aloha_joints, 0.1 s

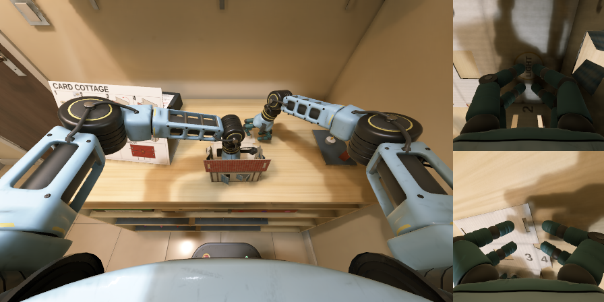R joints 83 24 -103 55 -73 61 -48, 608 -128 14, 8 29 -95, -25 -92 -30, 35, tips 19 -26 110, 19 25 111, -19 26 110, -19 -26 110. L joints 89 11 -109 88 -91 71 -100, 432 -16 16, 1 0 -100, -100 -2 -1, 9, tips 18 12 131, 19 -13 131, -19 -12 131, -19 12 130. Torso joints 664. Base. Head 0 54. Camera 124 0 554, 59 0 -81, 0 -100 0
[1.546, 0.185, -1.897, 1.544, -1.592, 1.235, -1.753, 0.08, 0.018, 0.012, 0.131, 0.019, -0.013, 0.131, -0.019, -0.012, 0.131, -0.019, 0.012, 0.130, 1.441, 0.415, -1.799, 0.967, -1.272, 1.058, -0.844, 0.31, 0.019, -0.026, 0.110, 0.019, 0.025, 0.111, -0.019, 0.026, 0.110, -0.019, -0.026, 0.110, 0.664, 0.000, 0.000, 0.000, -0.001, 0.941]

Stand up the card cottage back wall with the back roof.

[1.527, 0.175, -1.910, 1.522, -1.598, 1.225, -1.761, 0.06, 0.019, 0.013, 0.132, 0.019, -0.010, 0.132, -0.019, -0.012, 0.131, -0.019, 0.013, 0.132, 1.438, 0.407, -1.797, 0.952, -1.268, 1.062, -0.851, 0.32, 0.019, -0.026, 0.110, 0.019, 0.026, 0.111, -0.019, 0.026, 0.110, -0.019, -0.026, 0.110, 0.662, 0.000, 0.000, 0.000, -0.001, 0.941]
